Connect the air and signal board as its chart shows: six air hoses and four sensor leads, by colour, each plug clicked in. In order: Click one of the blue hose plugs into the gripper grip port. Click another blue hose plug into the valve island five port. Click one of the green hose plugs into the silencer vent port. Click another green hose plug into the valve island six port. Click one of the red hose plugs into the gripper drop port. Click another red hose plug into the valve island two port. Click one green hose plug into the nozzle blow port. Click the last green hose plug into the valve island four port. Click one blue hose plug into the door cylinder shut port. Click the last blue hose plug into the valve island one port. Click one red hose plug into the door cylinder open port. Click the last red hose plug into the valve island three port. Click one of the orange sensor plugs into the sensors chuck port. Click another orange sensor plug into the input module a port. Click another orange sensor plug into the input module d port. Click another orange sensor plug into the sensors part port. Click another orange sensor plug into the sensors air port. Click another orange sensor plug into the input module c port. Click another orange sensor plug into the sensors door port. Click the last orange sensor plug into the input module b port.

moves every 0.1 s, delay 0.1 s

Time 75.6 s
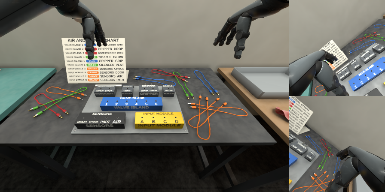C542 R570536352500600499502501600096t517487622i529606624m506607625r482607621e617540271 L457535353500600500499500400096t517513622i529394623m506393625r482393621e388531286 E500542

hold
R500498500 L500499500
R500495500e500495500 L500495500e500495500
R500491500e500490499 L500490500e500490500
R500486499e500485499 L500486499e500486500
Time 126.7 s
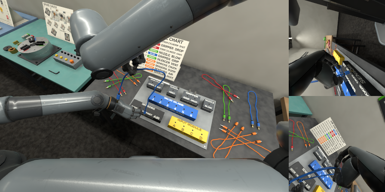C557 R491582334532594487538500593000t517536608i524553610m506545564r486543556e550501303 L485645321550573548427505568024t517474624i525433625m506433624r486432621e379565277 E500557

hold
L507507500497500502500e507502512
Re499498497 L514514502494501503500e513507521
L518516503493501504500e516511522
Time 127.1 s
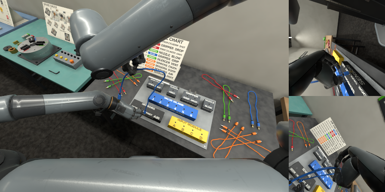C557 R491582334532594488538500593000t517536608i524553610m506545564r486543556e550500303 L487647321548575545427506568024t517474624i525433625m506433624r486432621e381565279 E500557

L517516503492500504500e516512519
L514513502494500503500
L510509501496500502500
L505505500
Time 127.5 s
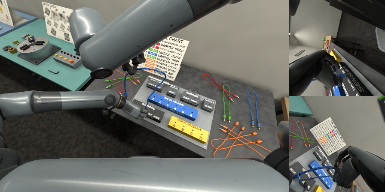C557 R491582334532594487538500593000t517536608i524553610m506545564r486543556e550500302 L493653322545581537427509568024t517474624i525433625m506433624r486432621e387570287 E500557

hold
hold
hold
hold
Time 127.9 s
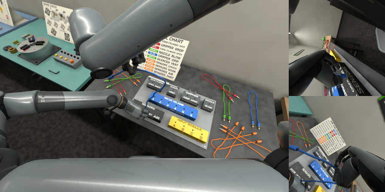C557 R491582334532594487538500593000t517536608i524553610m506545564r486543556e550500302 L494654322544582537427509568024t517474624i525433625m506433624r486432621e389571289 E500557

hold
hold
hold
hold
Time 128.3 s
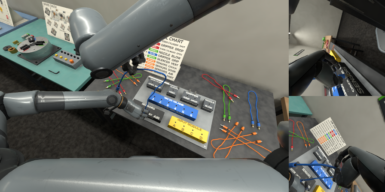C557 R491582334532594487538500593000t517536608i524553610m506545564r486543556e550500302 L494654322544582537427509568024t517474624i525433625m506433624r486432621e389571289 E500557

hold
hold
hold
hold
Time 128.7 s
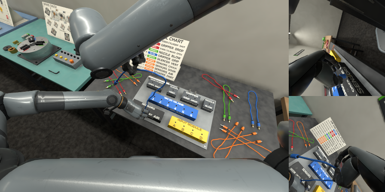C557 R491582334532594487538500593000t517536608i524553610m506545564r486543556e550500302 L494654322544582537427509568024t517474624i525433625m506433624r486432621e389571288 E500557

hold
hold
hold
hold
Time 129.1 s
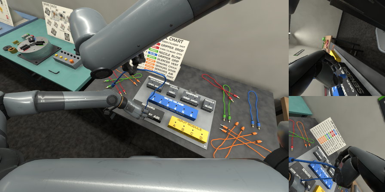C557 R491582334532594487538500593000t517536608i524553610m506545564r486543556e550500302 L494654322544582537427509568024t517474624i525433625m506433624r486432621e389571288 E500557

hold
L502504502500500501500
L505508504500500502500
L506509505501500503500
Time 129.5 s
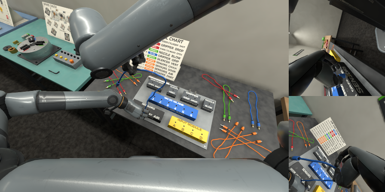C557 R491582334532594488538500593000t517536608i524553610m506545564r486543556e550500302 L494655323544582537427508568024t517474624i525433625m506433624r486432621e389572289 E500557

L505509504501500503500
L504508503
L503506503501499501500
hold
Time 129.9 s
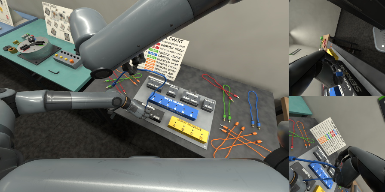C557 R491582334532594487538500593000t517536608i524553610m506545564r486543556e550500302 L496659325541583537427506568024t517474624i525433625m506433624r486432621e392573292 E500557

L500500500500500501500
hold
hold
hold
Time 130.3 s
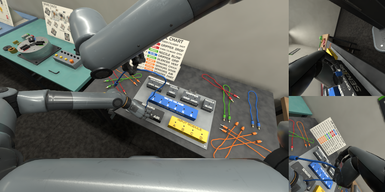C557 R491582334532594487538500593000t517536608i524553610m506545564r486543556e550500302 L496659325540584538426504568024t517474624i525433625m506433624r486432621e393573293 E500557

hold
L500500500
hold
Lt500495500i499505500m500504500r500505500
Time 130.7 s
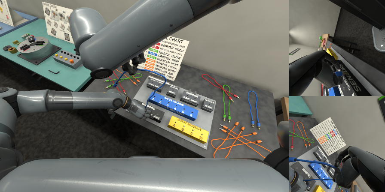C557 R491582334532594487538500593000t517536608i524553610m506545564r486543556e550500302 L496659325540584538426504568024t517474624i525433625m506433624r486432621e393573293 E500557

hold
Li499506500m500504500r500505500
Lt500496500i499506500m500505500r500505500
Lt500496500i499506500r500505500
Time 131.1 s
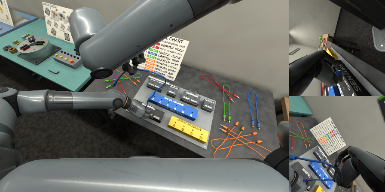C557 R491582334532594487538500593000t517536608i524553610m506545564r486543556e550500302 L496659325540584538426505568014t517469624i525438625m506437624r486437621e393573293 E500557

Lt500496500i499506500m500505500r500505500
Lt500501500i500501499m500505500r500506500
Lt501488496i499508497m500503499r501506500
Lt503473489i499515494m500505497
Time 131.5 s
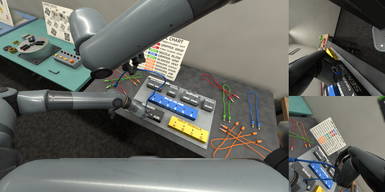C557 R491582334532594487538500593000t517536608i524553610m506545564r486543556e550500302 L496659325540584538426505568010t517469624i524442625m506442625r487444621e393573293 E500557

Lt505461481i498521491m500508495
Lt505464482i498521490m500510494
Lt505466483i498523489m500513493r500501500
Lt506468484m500515493
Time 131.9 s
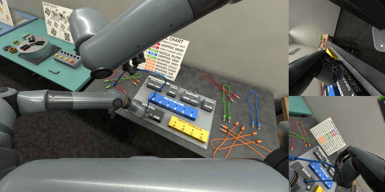C557 R491582334532594487538500593000t517536608i524553610m506545564r486543556e550500302 L496659325540584538426505568006t516463622i524443625m506439625r487447621e393573293 E500557

hold
hold
hold
hold
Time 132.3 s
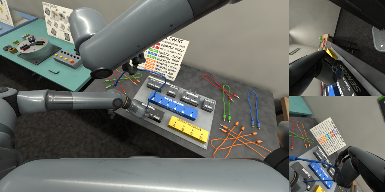C557 R491582334532594487538500593000t517536608i524553610m506545564r486543556e550500302 L496659325540584538426505568006t516463623i524443625m506439625r487448621e393573293 E500557

hold
hold
hold
hold
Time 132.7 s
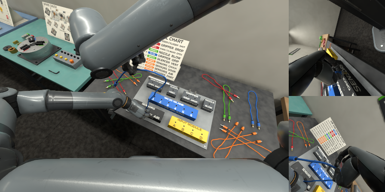C557 R491582334532594487538500593000t517536608i524553610m506545564r486543556e550500302 L496659325540584538426505568006t516463623i524443625m506439625r487448621e393573293 E500557

hold
hold
hold
hold
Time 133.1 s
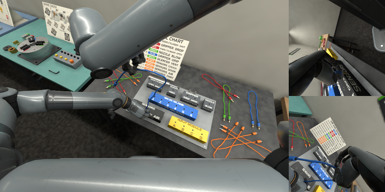C557 R491582334532594487538500593000t517536608i524553610m506545564r486543556e550500302 L496659325540584538426505568006t516463623i524443625m506439625r487448621e393573293 E500557

hold
Lt505471487i498521491m500513494
Lt502486495i499510496m500506497
Lt500501500i500499500m500499500
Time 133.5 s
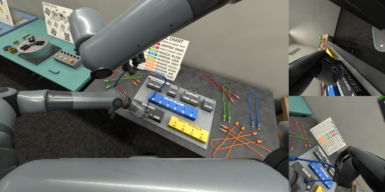C557 R491582334532594487538500593000t517536608i524553610m506545564r486543556e550500302 L496659325540584538426505568006t516463623i524443625m506439625r487448621e393573293 E500557

Li500499500r500499500
Lt500501500i500498500m500498500r500498500
Lt500501500i500498500m500498500r500497500
Lt500503500i500497500m500496500r500495500
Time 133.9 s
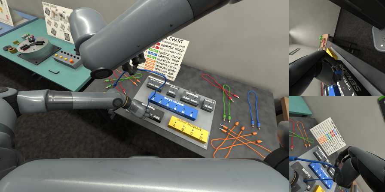C557 R491582334532594487538500593000t517536608i524553610m506545564r486543556e550500302 L496659325540584538426504568011t516466623i525440625m506437625r487447621e393573293 E500557

Lt500506500i501493499m500495499r499492499
Li501494499m500497499r499492500
Li500497499m500501499r499491500
Lm500502500
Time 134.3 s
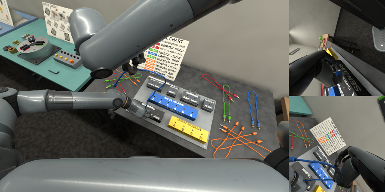C557 R491582334532594487538500593000t517536608i524553610m506545564r486543556e550500302 L496659325540584538426504568021t516471623i525434624m506432624r486438621e393573293 E500557

Li500501500r500497500
hold
L501500501
L502501502
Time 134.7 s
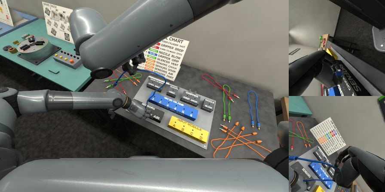C557 R491582334532594487538500593000t517536608i524553610m506545564r486543556e550500302 L497659325540584538426505568021t516472623i525435624m506434625r486434621e393573293 E500557

hold
hold
hold
hold
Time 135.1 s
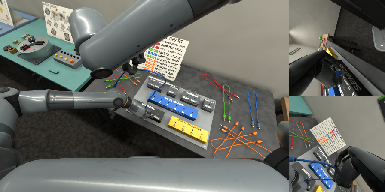C557 R491582334532594487538500593000t517536608i524553610m506545564r486543556e550500302 L497660326540584538426504567021t516472623i525435624m506434625r486434621e394574293 E500557

hold
hold
hold
Lt501498500i500502500m500504500r500504500
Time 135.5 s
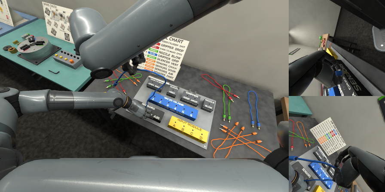C557 R491582334532594487538500593000t517536608i524553610m506545564r486543556e550500302 L497660325540584538426505568021t516472623i525435624m506434625r486434621e394574293 E500557

Lt501497500i500503500m500505500r500505500
Li500503501m500505500
Lt500497501i500504501m500505500r500505500
Lt500497501i500504500m500505500r500505500
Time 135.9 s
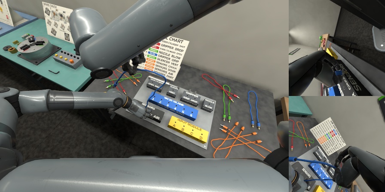C557 R491582334532594487538500593000t517536608i524553610m506545564r486543556e550500302 L497660325540584538426505568014t517469623i525437625m506439625r486439621e394574293 E500557

Li499507500m500505500r500505500
Lt500499500i499507500m500505500r500505500
Lt501489497i500506498m500502499r500505500
Lt503474490i499512494m500505496
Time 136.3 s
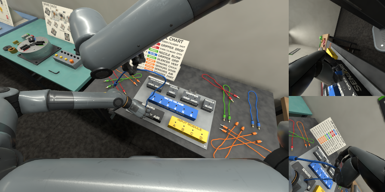C557 R491582334532594487538500593000t517536608i524553610m506545564r486543556e550500302 L497659325540584538426505568010t517469624i524442626m506444625r487445621e394574293 E500557

Lt505462481i499518490m500509494
Lt505463481i498521489m500511494
Lt506466483i498523489m500512494
Li498524489m500513494
